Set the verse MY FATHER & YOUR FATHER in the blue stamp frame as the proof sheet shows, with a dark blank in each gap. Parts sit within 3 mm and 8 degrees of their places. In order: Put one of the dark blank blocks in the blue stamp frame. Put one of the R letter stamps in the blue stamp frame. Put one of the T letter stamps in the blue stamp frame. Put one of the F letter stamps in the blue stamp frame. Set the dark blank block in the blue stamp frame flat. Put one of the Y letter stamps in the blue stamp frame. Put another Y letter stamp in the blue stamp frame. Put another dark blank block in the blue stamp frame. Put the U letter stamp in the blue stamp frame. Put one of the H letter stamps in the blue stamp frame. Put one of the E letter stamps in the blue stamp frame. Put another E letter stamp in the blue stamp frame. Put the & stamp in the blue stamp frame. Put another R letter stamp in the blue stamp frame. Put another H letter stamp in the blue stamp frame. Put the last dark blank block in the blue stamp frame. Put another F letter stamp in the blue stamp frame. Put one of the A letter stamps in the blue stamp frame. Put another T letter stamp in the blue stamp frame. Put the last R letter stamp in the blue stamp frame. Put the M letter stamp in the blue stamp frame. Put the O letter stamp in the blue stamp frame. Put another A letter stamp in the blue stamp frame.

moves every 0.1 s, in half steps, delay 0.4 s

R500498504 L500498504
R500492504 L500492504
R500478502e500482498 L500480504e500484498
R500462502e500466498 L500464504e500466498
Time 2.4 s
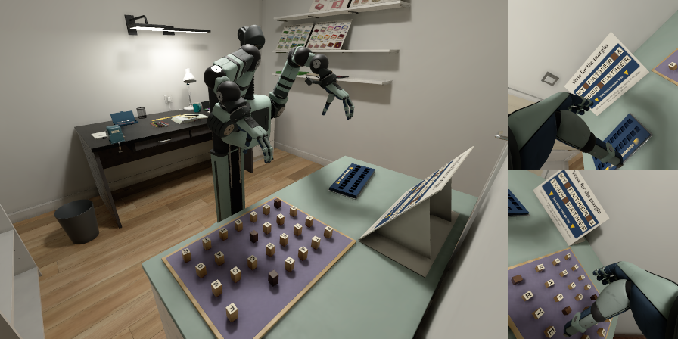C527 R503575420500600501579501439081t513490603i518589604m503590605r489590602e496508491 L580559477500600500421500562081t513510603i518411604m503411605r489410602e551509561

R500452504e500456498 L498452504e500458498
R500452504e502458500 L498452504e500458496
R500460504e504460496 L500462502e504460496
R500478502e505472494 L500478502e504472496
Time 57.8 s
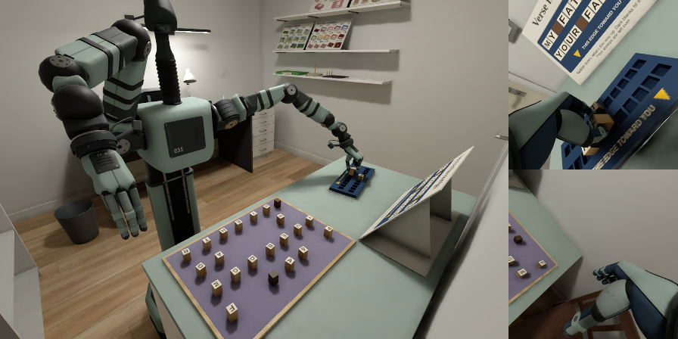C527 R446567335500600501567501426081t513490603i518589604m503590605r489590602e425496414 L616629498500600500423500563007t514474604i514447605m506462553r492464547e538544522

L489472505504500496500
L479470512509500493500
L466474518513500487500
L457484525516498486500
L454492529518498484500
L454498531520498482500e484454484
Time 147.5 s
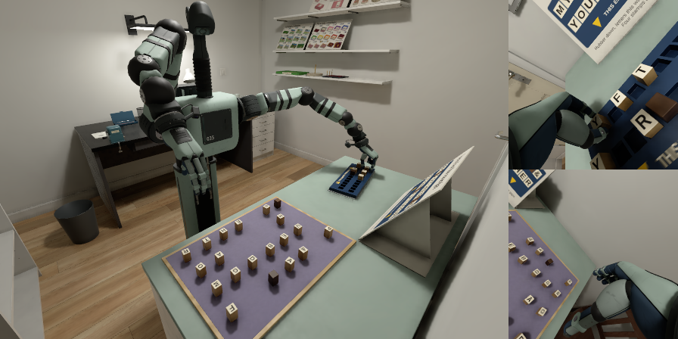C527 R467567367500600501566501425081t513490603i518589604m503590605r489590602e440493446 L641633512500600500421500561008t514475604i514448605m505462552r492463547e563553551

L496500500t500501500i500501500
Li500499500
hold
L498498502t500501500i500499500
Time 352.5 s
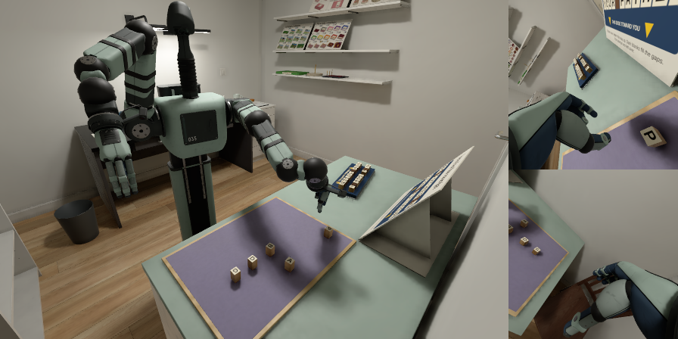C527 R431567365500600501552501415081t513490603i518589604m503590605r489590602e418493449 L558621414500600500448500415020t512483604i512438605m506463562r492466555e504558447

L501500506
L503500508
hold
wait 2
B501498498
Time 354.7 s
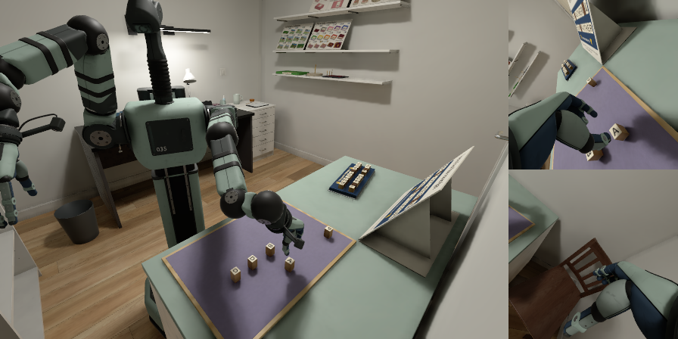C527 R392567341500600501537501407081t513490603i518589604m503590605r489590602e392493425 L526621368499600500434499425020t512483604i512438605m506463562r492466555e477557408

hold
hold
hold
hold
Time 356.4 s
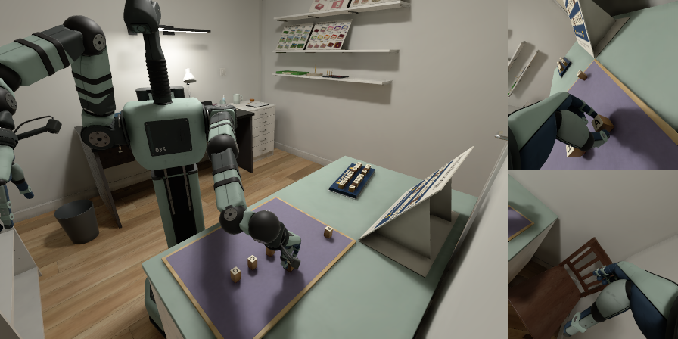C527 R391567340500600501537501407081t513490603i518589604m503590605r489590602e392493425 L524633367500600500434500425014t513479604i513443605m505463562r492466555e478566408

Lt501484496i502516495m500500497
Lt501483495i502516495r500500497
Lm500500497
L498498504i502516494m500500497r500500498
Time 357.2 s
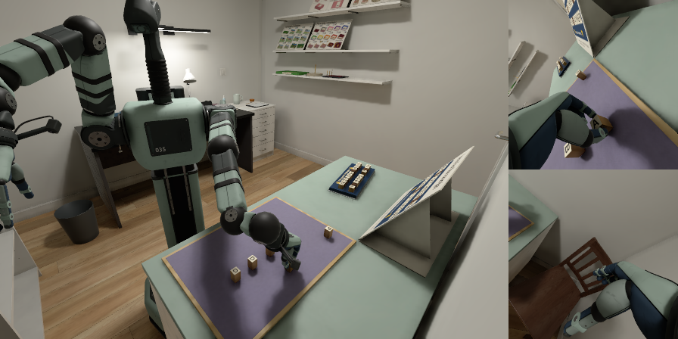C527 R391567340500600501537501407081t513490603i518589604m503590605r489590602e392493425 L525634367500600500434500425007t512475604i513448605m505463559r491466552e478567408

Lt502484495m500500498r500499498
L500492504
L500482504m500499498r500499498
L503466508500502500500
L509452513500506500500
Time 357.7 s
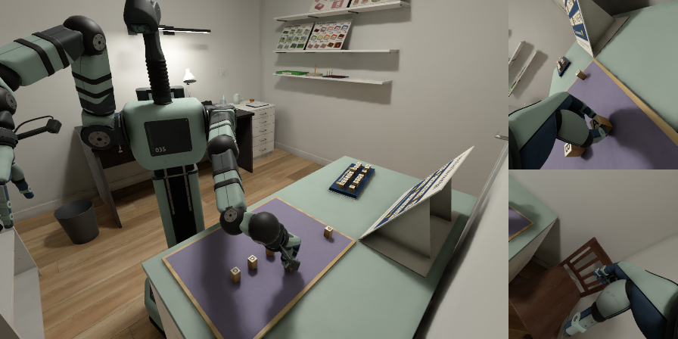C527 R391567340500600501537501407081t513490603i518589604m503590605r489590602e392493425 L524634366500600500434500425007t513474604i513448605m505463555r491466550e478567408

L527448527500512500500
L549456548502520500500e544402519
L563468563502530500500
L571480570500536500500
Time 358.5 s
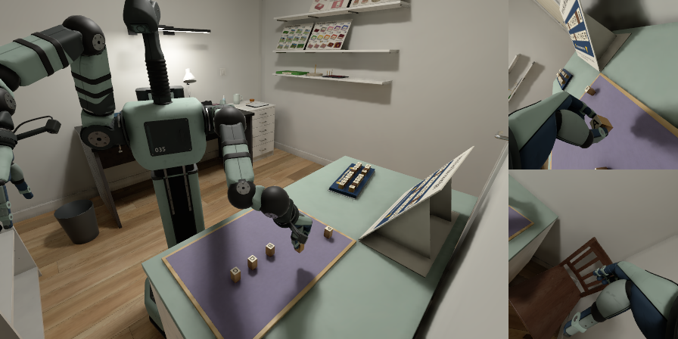C527 R391567340500600501537501407081t513490603i518589604m503590605r489590602e392493425 L534621374500600500424500436007t513475604i513448605m505462553r491464547e487544412

L576500573500538500500
L578500575500538500500
L576498573500538500500
L576498573500538498500
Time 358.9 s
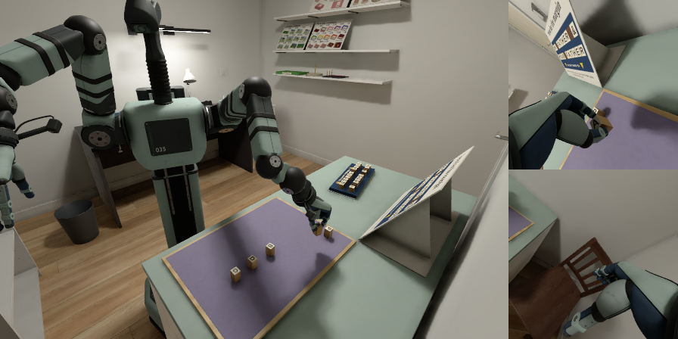C527 R391567340500600501537501407081t513490603i518589604m503590605r489590602e392493425 L550620389499600500408499460007t513475604i513448605m505462553r491464547e503528425

L578500573500540498500
L576500573500540500500
L576500573500538500500
L576498573500538500500
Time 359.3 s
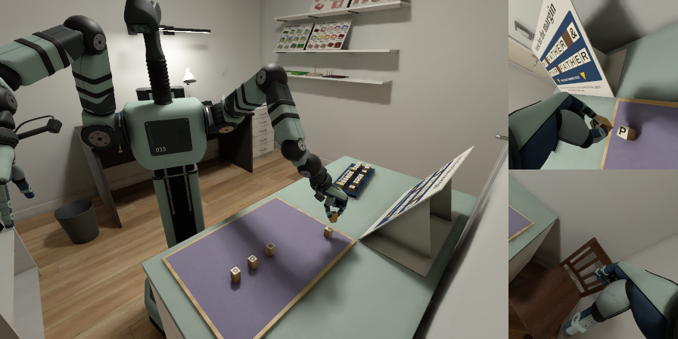C527 R391567340500600501537501407081t513490603i518589604m503590605r489590602e392493425 L566621404499600500401499487007t513475604i513448605m505462553r491464547e516521440

L577498571500538500500
L575498571500540500500
L574498573500540500500t501484495i503515495r500499500
L575498571500538500500
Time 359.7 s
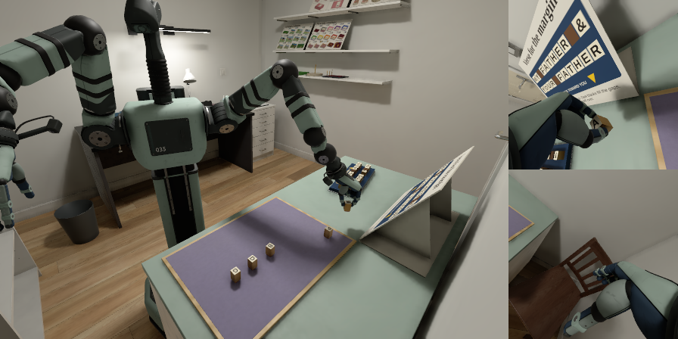C527 R391567340500600501537501407081t513490603i518589604m503590605r489590602e392493424 L583621419500600500401500515007t513475604i513448605m505462553r491464547e526519457

L577498569500538500500
L577498569500538500500
L569498564500536500500
L556498555498530498500t502486496
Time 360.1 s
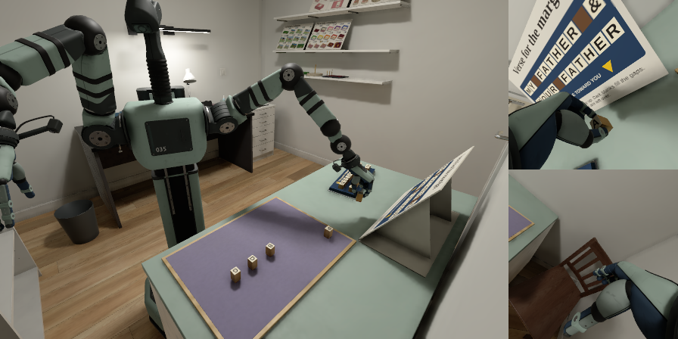C527 R391567340500600501537501407081t513490603i518589604m503590605r489590602e392493424 L600621434499600500410499543007t513475604i513448605m505462553r491464547e533524473

L540498541498520498500i501515495
L523496525500512498500i501514495
L511496513500506500500
Lt502487496i502513496
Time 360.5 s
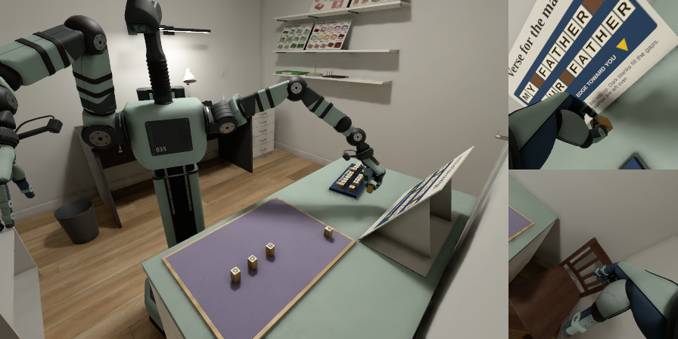C527 R391567340500600501537501407081t513490603i518589604m503590605r489590602e392493424 L616621448499600500425499566007t512474604i514447605m505462553r491464547e540536483

hold
hold
Lt502488496i502512496
hold
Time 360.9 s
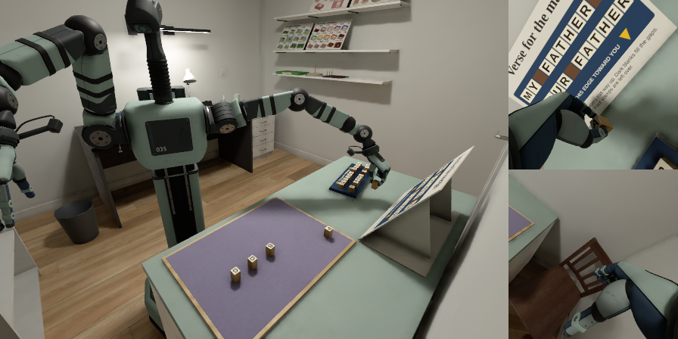C527 R391567340500600501537501407081t513490603i518589604m503590605r489590602e392493424 L623621455500600500432500574007t512475604i513448605m505462553r491464547e542545487

L494496497
Lt502487496i501513495
L494496499t502485496i501515495
Lt502484495i502515494
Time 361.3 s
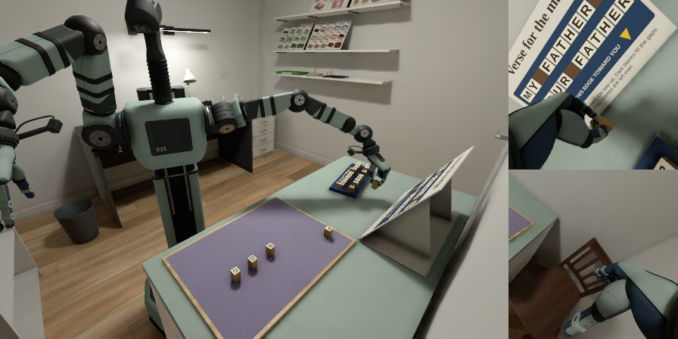C527 R391567340500600501537501407081t513490603i518589604m503590605r489590602e392493424 L623621455500600500432500574007t512475604i513447605m505462553r491464547e543546487

Li503516494
Li503515495
B499502507
B497507523
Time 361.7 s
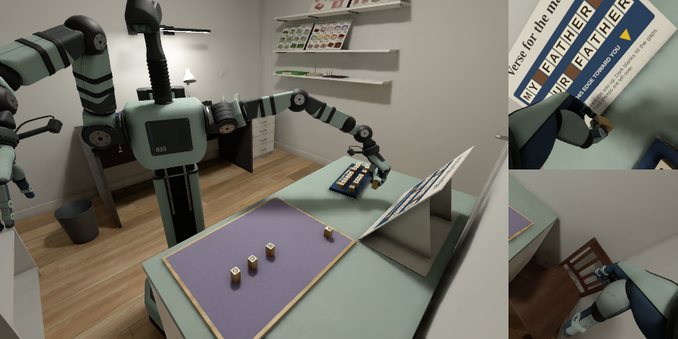C527 R391567340500600501537501407081t513490603i518589604m503590605r489590602e392493424 L622621454500600500432500574007t513475604i513448605m505462553r491464547e542545487

B495512541
B493514552
B493514551
B494511540
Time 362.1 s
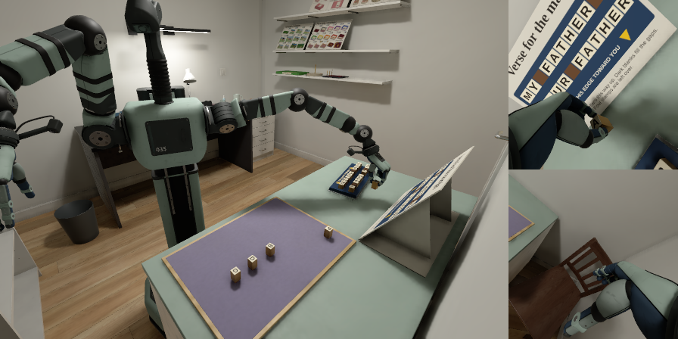C527 R392567340500600501537501407081t513490603i518589604m503590605r489590602e392493424 L622620455500600500432500573007t513475604i514447605m505462553r491464547e542545488

B497506521
Lt502485495
hold
hold
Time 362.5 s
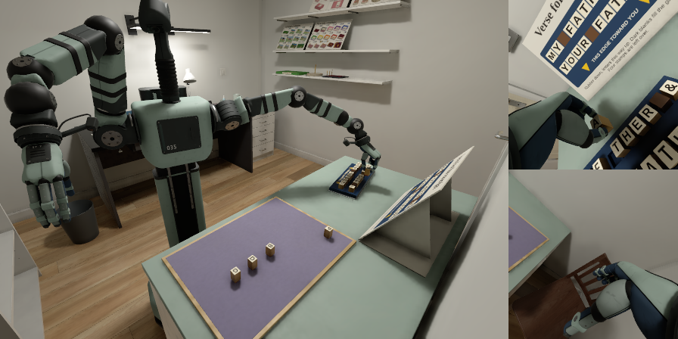C527 R415567343500600501550501413081t513490603i518589604m503590605r489590602e404493427 L628621488499600500423500563007t513475604i514447605m505462553r491464547e544545509

hold
hold
hold
hold
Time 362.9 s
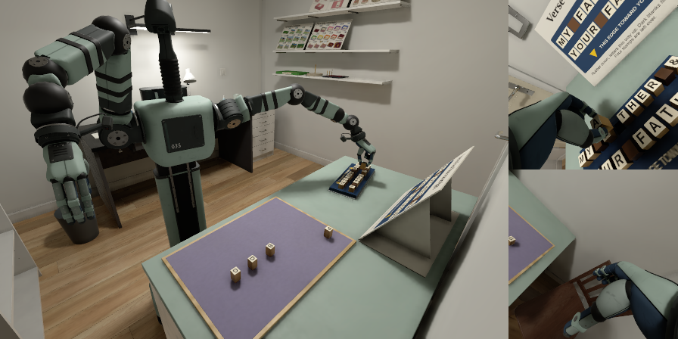C527 R420567344500600501553501415081t513490603i518589604m503590605r489590602e407493427 L628620497500600500420500561007t513474604i514447605m505462553r491464547e544545515

hold
R496500500 L496504498t503486496i501514495
L498514498500498500500
L498526500
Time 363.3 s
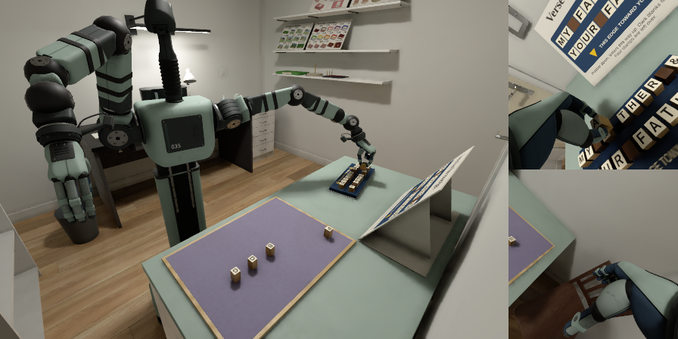C527 R421567345500600501553501415081t513490603i518589604m503590605r489590602e407493427 L629621497499600500420500560007t513474604i514447605m505462553r491464547e544545515

L496532500500498500500
L496526500
L496514500500498498500
L496504500
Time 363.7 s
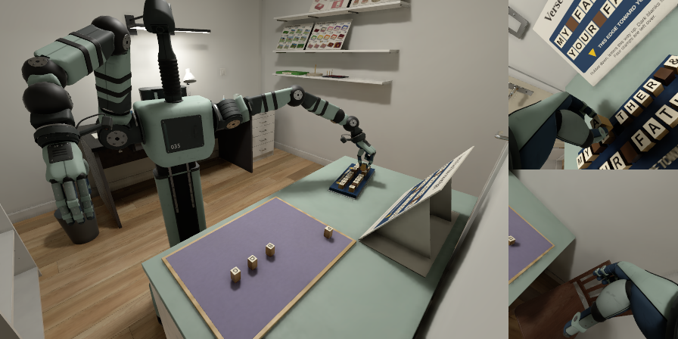C527 R421567344500600501553501415081t513490603i518589604m503590605r489590602e407493427 L628622496499600500420500560007t514475604i513447605m505462553r491464547e544546515

L496500502
hold
hold
Lt500486495
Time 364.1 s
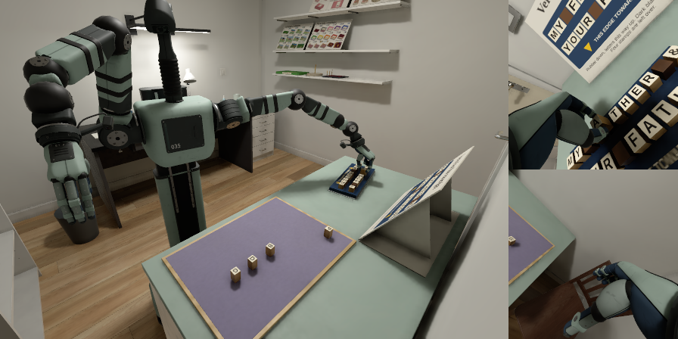C527 R421567344500600501553501415081t513490603i518589604m503590605r489590602e407493427 L629628496500600500419500559007t514475604i513447605m505462553r491464547e545550514

hold
hold
L496498500500504500500
L496502498500512500500t501484495i503516494
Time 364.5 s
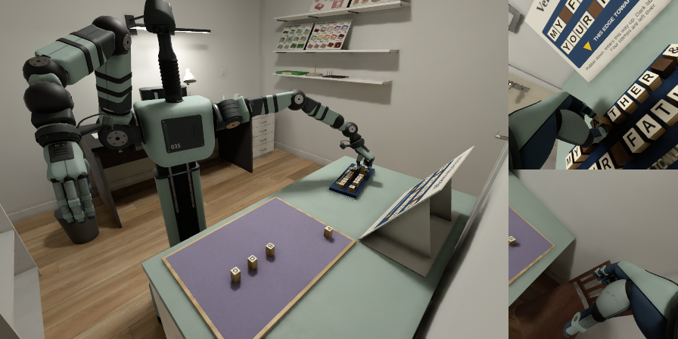C527 R421567344500600501553501415081t513490603i518589604m503590605r489590602e407493427 L628628496500600500419500559007t514475604i513447605m505462553r491464547e545550514

L494504497500514500500
L496506500
L496506500
L496506500
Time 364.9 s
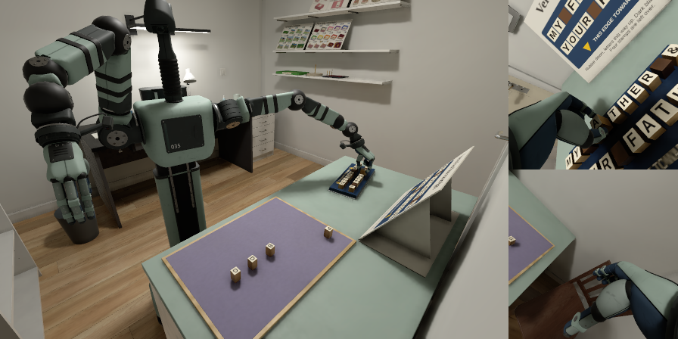C527 R421567344500600501553501415081t513490603i518589604m503590605r489590602e407493427 L629628496500600500420500560007t513475604i513447605m505462553r491464547e545550514

L496506500
L496506500
L496508502
L496510502
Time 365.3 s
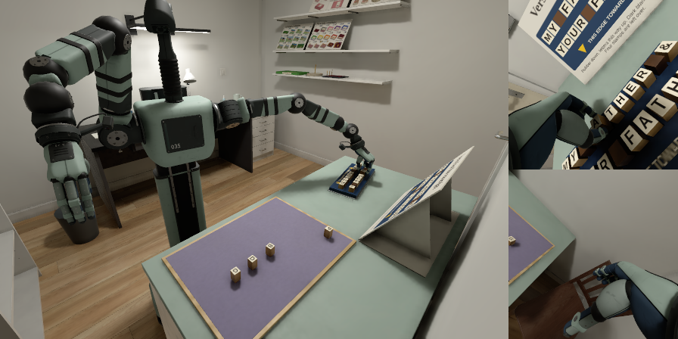C527 R421567344500600501553501415081t513490603i518589604m503590605r489590602e407493427 L628631496500600500424499564007t513475604i514448605m505462553r491464547e546554514

L496508502
hold
hold
hold
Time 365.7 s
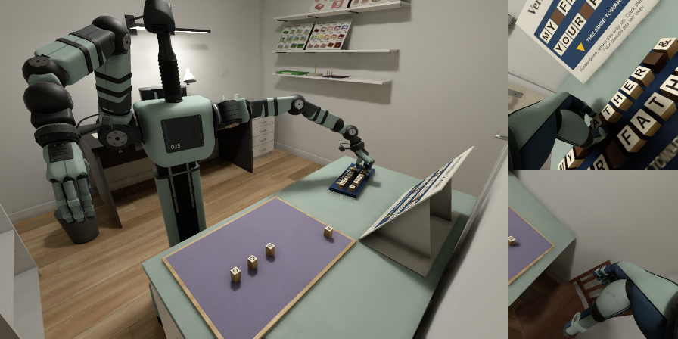C527 R421567344500600501553501415081t513490603i518589604m503590605r489590602e407493427 L628632496500600500423500564007t513475604i514448605m505462553r491464547e546556514

hold
Lt501488497i501512496
L496498500t500496499i500504499
Lt500501500i500499500
hold
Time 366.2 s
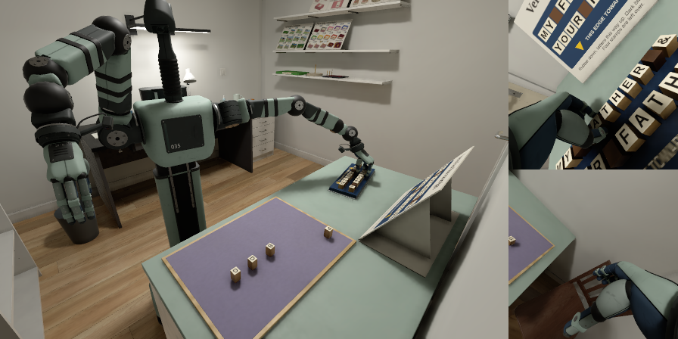C527 R421567344500600501553501415081t513490603i518589604m503590605r489590602e407493427 L628633496500600500423500564007t513475604i514448605m505462553r491464547e546556514

L496496500i500499500
L496492500t500501500
L496484500t500503500i500497500
L496474500t500504500i501496500
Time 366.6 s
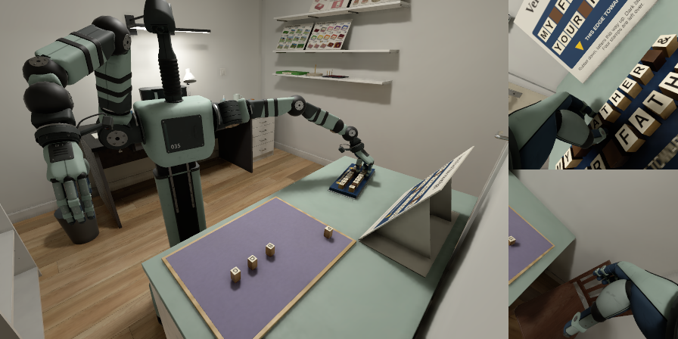C527 R421567344500600501553501415081t513490603i518589604m503590605r489590602e407493427 L628633496500600500423500564010t513476604i514446605m505462553r491464547e546557514

L496454502t500503500i500497500m500500501r500501501
L494436501t500501500i499499500m500501505r500501504
L489416507t500503500i499496500m500502506r500502505
L483404512t500501500i499498500m500501506r500502506
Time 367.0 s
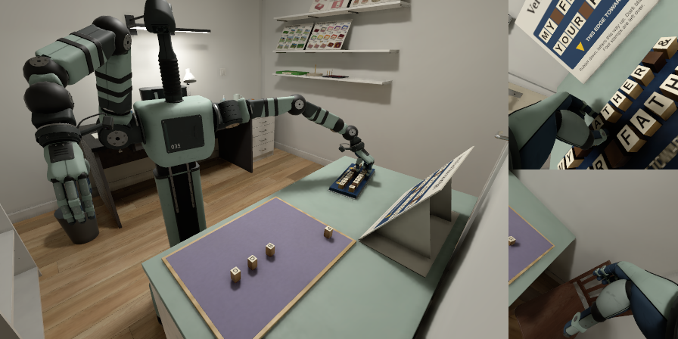C527 R421567344500600501553501415081t513490603i518589604m503590605r489590602e407493427 L628632496500600500424500564013t513478604i514444605m505462553r491464547e546555514

L475412523500498500500t499505500i499495500m500500505r500501504
L470432531t499502500i499499500r500500503
L466460536500496500500t500504500i500496500
L466482536t500506500i500494500r500500501e483466508
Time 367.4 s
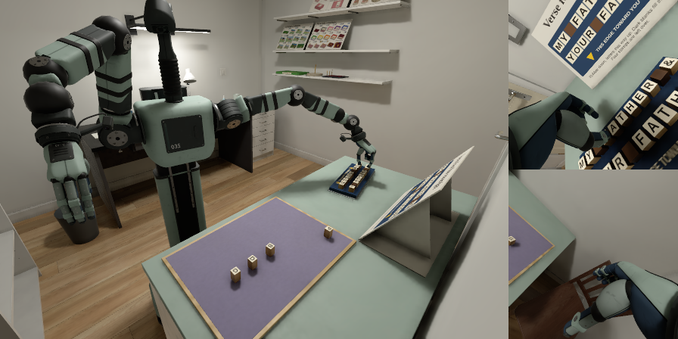C527 R421567344500600501553501415081t513490603i518589604m503590605r489590602e407493427 L628618497500600500423500564017t513481604i514440605m505464558r491465551e544546515

L473494527500498500500m500500501e490480501
L482498516500498500500e498492498
hold
hold
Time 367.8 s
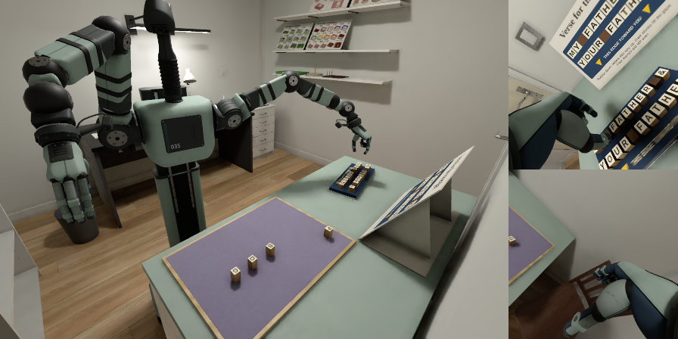C527 R421567344500600501553501415081t513490603i518589604m503590605r489590602e407493427 L622606503500600500422500563022t513485604i513436605m505464562r491466555e539532518

hold
hold
hold
hold
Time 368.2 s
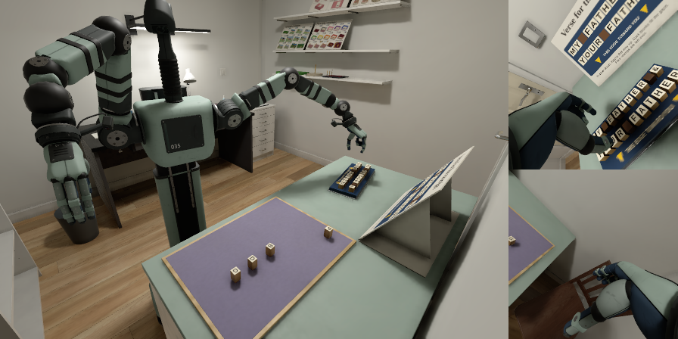C527 R421567344500600501553501415081t513490603i518589604m503590605r489590602e407493427 L619606506500600500421500562029t512489604i513432605m505464562r491466555e537529518

hold
hold
hold
hold
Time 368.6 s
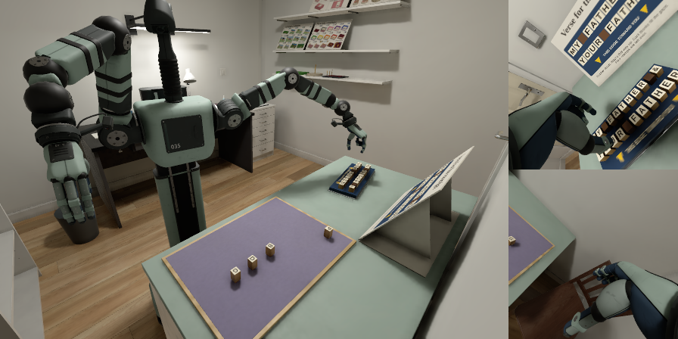C527 R421567344500600501553501415081t513490603i518589604m503590605r489590602e407493427 L619606506500600500421500562029t512489604i513432605m505464562r491466555e537529518

hold
hold
hold
hold
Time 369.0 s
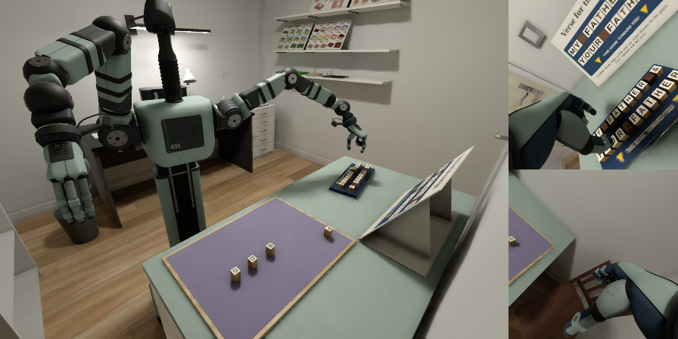C527 R421567344500600501553501415081t513490603i518589604m503590605r489590602e407493427 L619606506500600500421500562029t512489604i513432605m505464562r491466555e537529518

done
